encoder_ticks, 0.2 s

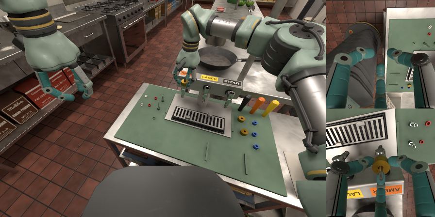R joints 104 15 -102 64 -109 107 163, 606 -100 1014, 0 0 -100, 86 51 0, 30, tips 0 -23 147, 21 12 146, -19 12 146. L joints 120 50 -86 118 -107 130 35, 375 230 1146, 0 0 -100, 98 17 0, 28, tips 0 22 147, 19 -11 146, -19 -11 146. Torso joints 351. Base. Head 0 48. Camera 106 1 1384, 67 0 -75, 0 -100 0
3226,2224,890,2781,808,3268,3897,30,0,-23,147,21,12,146,-19,12,146,3413,2612,1064,3389,830,3528,2451,28,0,22,147,19,-11,146,-19,-11,146,351,0,0,2048,2049,2593

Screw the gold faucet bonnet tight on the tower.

3237,2221,867,2779,839,3249,3537,35,0,-26,146,24,13,146,-21,12,146,3413,2612,1064,3389,829,3528,2451,27,0,21,147,19,-11,146,-19,-11,146,351,0,0,2048,2049,2593
